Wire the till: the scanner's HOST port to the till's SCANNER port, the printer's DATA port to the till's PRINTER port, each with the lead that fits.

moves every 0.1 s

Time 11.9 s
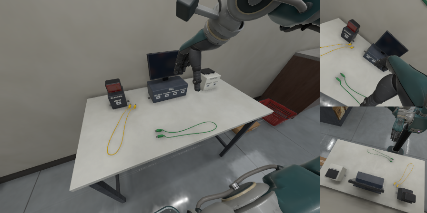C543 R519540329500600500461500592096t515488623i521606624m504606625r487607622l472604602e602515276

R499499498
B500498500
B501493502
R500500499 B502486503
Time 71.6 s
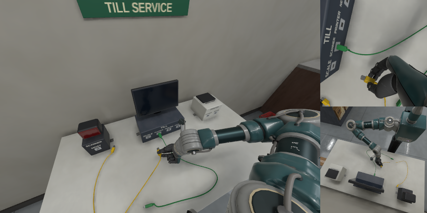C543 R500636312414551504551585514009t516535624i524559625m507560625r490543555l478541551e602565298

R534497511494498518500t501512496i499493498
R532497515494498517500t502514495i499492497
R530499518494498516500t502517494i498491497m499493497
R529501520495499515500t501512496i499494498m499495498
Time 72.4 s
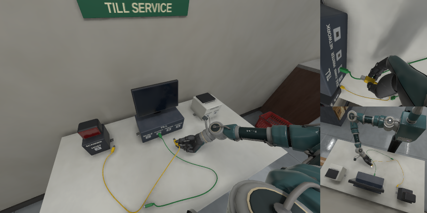C543 R523640329401509496509600499009t516535624i524559626m506560625r490543555l478541550e612559281

R504523520497499510500
R499516510499499506500
hold
hold
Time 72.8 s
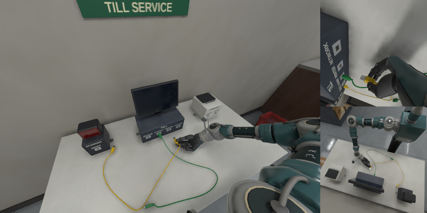C543 R523646333400502494502600497009t516535624i524559626m506560625r490543555l478541550e609563288

hold
hold
hold
R498499499
R498499498
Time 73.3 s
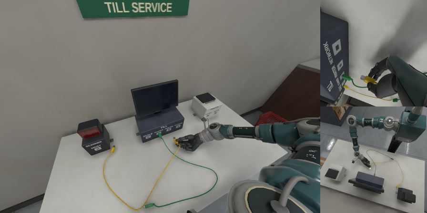C543 R523645333400502495502600498009t516535624i524559626m506560625r490543555l478541550e609563288

hold
hold
R495501510500500498500
R491502521500500496500e489503519
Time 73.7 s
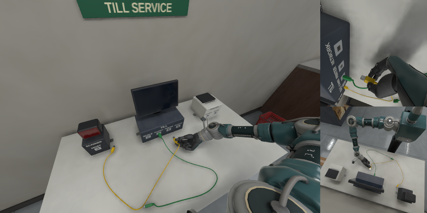C543 R522646334400503495503600498009t516535624i524559626m506560625r490543555l478541550e608563289

R489502526500500495500
R490501523500500495500
R492502518500500496500
R494501515501500497500
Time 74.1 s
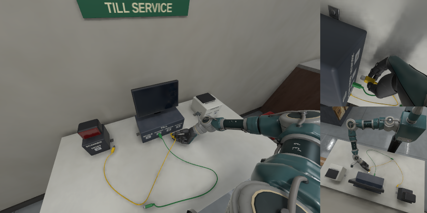C543 R519647344401509494509600498009t516535624i524559626m506560625r490543555l478541550e603564296

R495500510
R496499507
R497499503
hold
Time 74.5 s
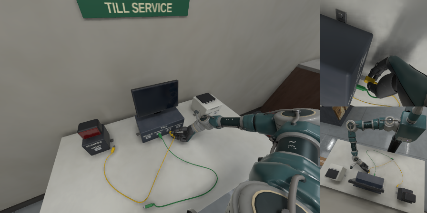C543 R517647348401510494510599498009t516535624i524559626m506560625r490543555l478541550e601565298

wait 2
R499500500
R499500502
R498499503
R498499502
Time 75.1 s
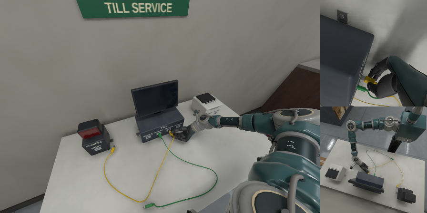C543 R517648348401510494510599498009t516535624i524559626m506560625r490543555l478541550e601565299

R498499502
R498499502
hold
R499499501
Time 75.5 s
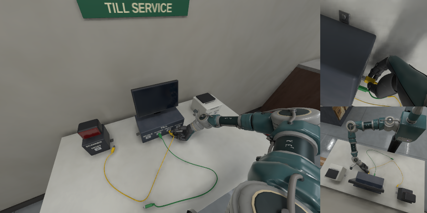C543 R516648350401510494510599498009t515535624i524559626m506560625r490543555l478541550e600566300

Rt502513496i498492497m500494498
Rt503515495i498491496m500493497
Rt503520492i498488495m500491496
R498500500499500502500t505529486i498484493m499486493r500500501l500500501
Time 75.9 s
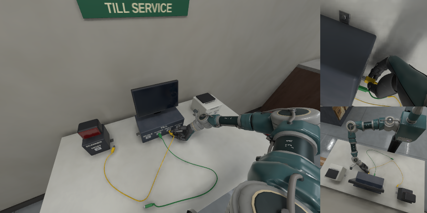C543 R516648350401510494510599498009t515535624i523559625m507559625r490543555l478541550e600566300

R498500501498500505500t505530485
R499500502498500505500t505530486i498483493m499485493
R499500502499500504500l501500500
R498499502500501501500i497483493r500500499
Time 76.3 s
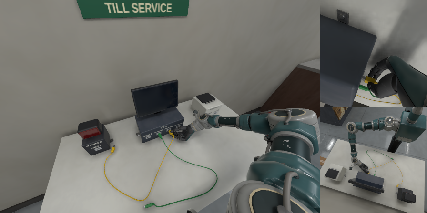C543 R516648350400504493505600495008t515536623i524558625m508559625r490543556l478542551e599567301

R498498502501501499500
R498498503
R499498502501500499500
R498498502501500499500
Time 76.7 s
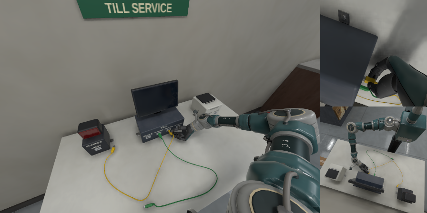C543 R516648351400505494506600496008t515536623i523558625m508559625r490543556l478542551e599567301

hold
hold
hold
R498498503
R497498504
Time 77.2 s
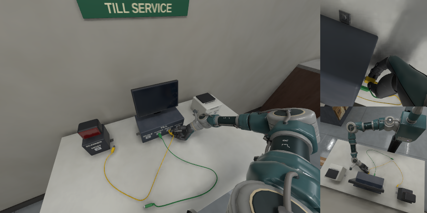C543 R516648351400506494506600496008t515536623i523558625m508559625r490543556l478542551e599567301

R496497505t506530485
R495496505
R495496506
R495495507
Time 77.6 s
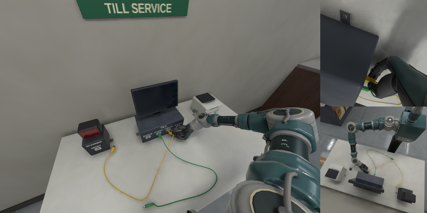C543 R515648352400506493507600495007t515536623i523559625m508559625r490543556l478542551e598567302

R494495509
R493494509
R492494510501501501500t504529486
R492494510
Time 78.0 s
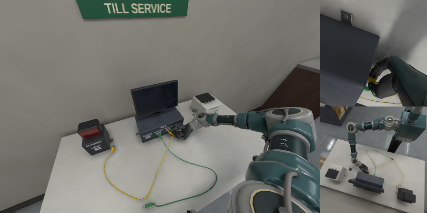C543 R514648352400507493507600495007t514537623i523559625m508560625r490543556l478542551e597567303

R493495510501501502500
R494496510
hold
R496495507
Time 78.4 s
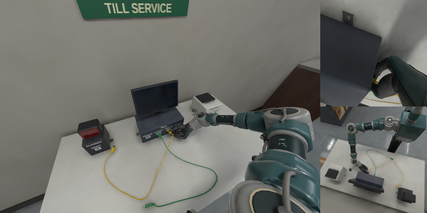C543 R514648353400505493506600494007t513537623i523559625m508560625r490543556l478542551e597568303

R497496504
R497498502
R498499500502501500500
R499500499
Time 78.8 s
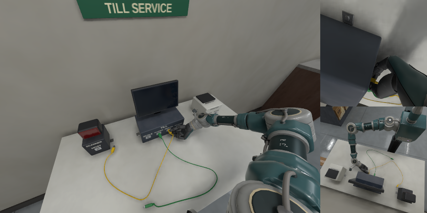C543 R515648352400506494506600496007t514537623i523559625m508560625r490543556l478542551e598568302

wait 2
R499499500
hold
R499499499
R500499498
R501500497
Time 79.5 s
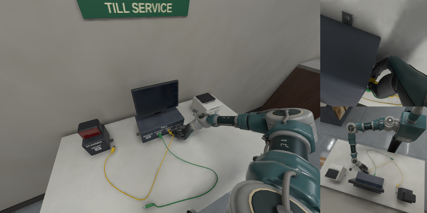C543 R515648352400505494506600496008t514537623i523559625m508560625r490543556l478542551e598568302

Rt503526488i498485494m497486493
Rt502520492i498489496m497489495
Rt503523490i498487495m498488494
Rt503527488i497485494m499486493
Rt503522491i498488496m499489495
R500499498t501508498i499496499m499496499
R499498499t500499500i500501500m499501500
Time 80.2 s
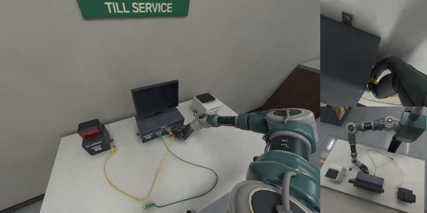C543 R515648352400505494506600496008t514536623i524559625m507560625r490543556l478542551e599568301

R499498500t500499500i500501500m500501500
Rt500498500i500502500m500502500
R503498500t500498500i500502500m500502500
R508497500t500494500i500505499m500505499r500499501l500499501
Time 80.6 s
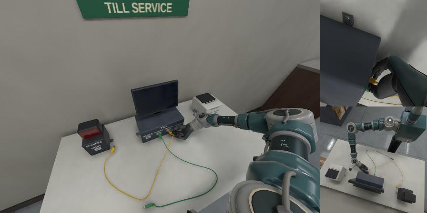C543 R516648352400505494506600496014t514534624i524562626m507563626r490543556l478542551e599568301

R514496500t501493500i500506499m499506499r500497503l501498503
R518496499t501494501m500504500r500498506l501498505
R523495495i500502500m500501500r500499504l500500504
R525493490r500500503l500500503
